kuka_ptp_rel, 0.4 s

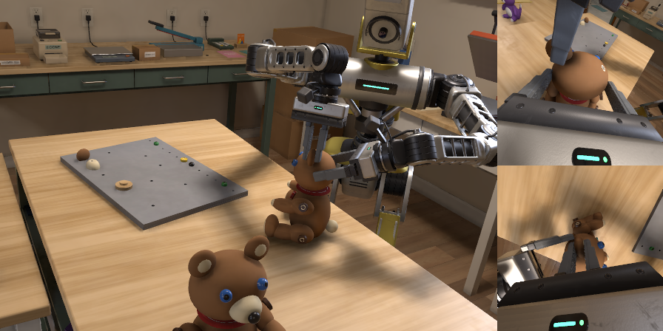R joints 105 17 -87 62 -89 96 52, 573 -102 210, 19 -2 -98, -10 -99 0, 16. L joints 79 17 -71 62 -51 64 -65, 537 -71 173, -11 -90 -42, -99 13 0, 100. Torso joints 357. Base. Camera 1607 17 625, -89 -22 -40, -28 96 8

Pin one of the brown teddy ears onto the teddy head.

R: PTP_REL {A1 1.20, A2 -1.93, A3 0.41, A4 -4.77, A5 0.41, A6 1.24, A7 -2.68}
R: GRIP(0.4)
L: PTP_REL {A1 -0.35, A2 1.75, A3 -0.23, A4 3.78, A5 -0.41, A6 -1.46, A7 1.55}
L: GRIP(89.7)
